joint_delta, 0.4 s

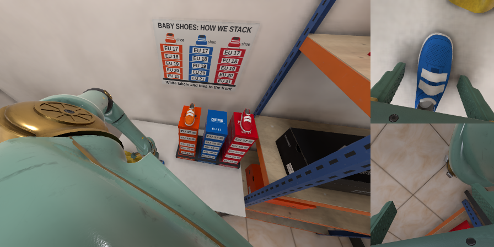R joints -10 19 -45 35 22 -15 35, 26 -310 561, 0 0 -100, 1 100 0, 110. L joints 45 62 -120 92 44 -31 28, 189 402 746, 0 -1 -100, 78 63 -1, 76. Torso joints 474. Base. Head 41 50. Camera 86 50 1507, 48 42 -77, 65 -76 0

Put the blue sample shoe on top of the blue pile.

R500500500499500501500500 L489486503478495512500500 B500500500
